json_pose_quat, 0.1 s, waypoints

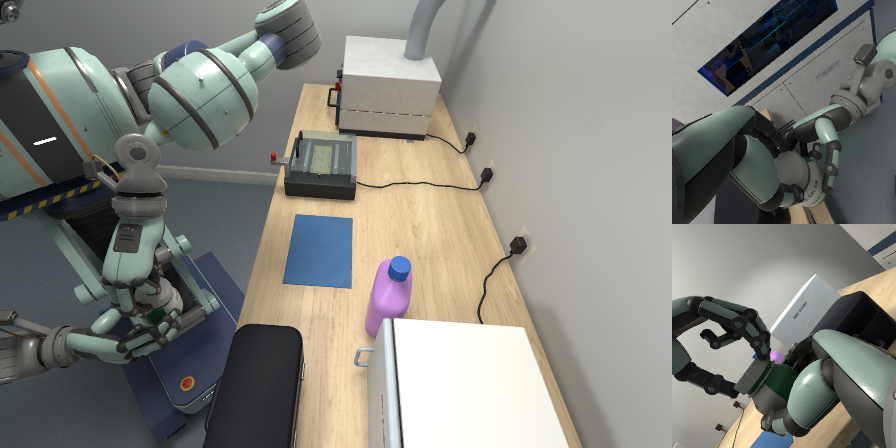R 429 15 184, -17 99 -4, 99 17 1, 53, tips 18 12 124, 23 81 126, 5 80 125, -10 43 56. L 428 15 239, -1 1 -100, -69 72 1, 43, tips 17 -17 124, 23 -74 125, 6 -76 125, -10 -44 56. Camera 804 54 697, -47 48 -74, 67 74 5
{"right": {"position": [0.429, 0.015, 0.184], "rotation": [0.528, -0.461, -0.553, -0.451], "gripper": 0.053, "thumb": [0.018, 0.012, 0.124], "index": [0.023, 0.081, 0.126], "middle": [0.005, 0.080, 0.125], "ring": [-0.010, 0.043, 0.056]}, "left": {"position": [0.428, 0.015, 0.239], "rotation": [0.001, 0.375, -0.927, -0.006], "gripper": 0.043, "thumb": [0.017, -0.017, 0.124], "index": [0.023, -0.074, 0.125], "middle": [0.006, -0.076, 0.125], "ring": [-0.010, -0.044, 0.056]}}

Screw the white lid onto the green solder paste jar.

{"right": {"position": [0.427, 0.014, 0.184], "rotation": [0.527, -0.463, -0.554, -0.448], "gripper": 0.039, "thumb": [0.022, 0.059, 0.108], "index": [0.021, 0.055, 0.119], "middle": [0.005, 0.057, 0.118]}, "left": {"position": [0.430, 0.017, 0.239], "rotation": [0.004, 0.301, -0.954, -0.001], "gripper": 0.029, "thumb": [0.019, -0.063, 0.106], "index": [0.021, -0.051, 0.118], "middle": [0.006, -0.052, 0.116]}}
